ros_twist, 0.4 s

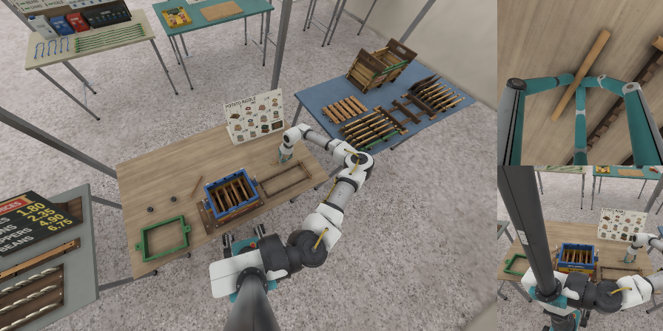R 561 -391 12, 0 0 -100, -98 -18 0, 8, tips 0 -17 200, 5 4 200, -6 4 200. Base. Camera 96 -25 1053, 42 -11 -90, -26 -97 0

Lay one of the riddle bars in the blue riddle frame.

twist: {linear: {x: -0.002, y: 0.016, z: 0.081}, angular: {x: 0.00, y: 0.00, z: 0.08}}
gripper: {position: 0.000}
thumb: {thumb_x: 0.000, thumb_y: 0.000, thumb_z: 0.000}
index: {index_x: 0.000, index_y: 0.000, index_z: 0.000}
middle: {middle_x: 0.004, middle_y: -0.001, middle_z: -0.003}
cmd_vel: {linear: {x: 0.000, y: 0.000}, angular: {z: 0.000}}
